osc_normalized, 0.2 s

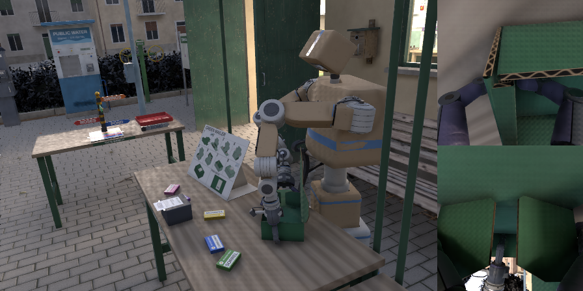R 257 109 61, 15 70 -70, -98 21 0, 126, tips 0 -94 133, 0 90 136. L 316 317 42, -15 -1 -99, -20 -98 4, 13, tips 0 16 129, 0 -13 130. Base. Camera 479 1376 800, 3 -94 -33, -100 0 -8

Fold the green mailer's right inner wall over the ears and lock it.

[0.001, 0.003, -0.001, -0.006, 0.003, 0.000, -1.00, 0.000, -0.050, -0.043, 0.000, 0.058, -0.036, 0.005, 0.005, 0.019, -0.010, 0.001, 0.007, 0.27, 0.000, 0.079, 0.010, 0.000, -0.121, -0.002, 0.000, 0.000, 0.000]
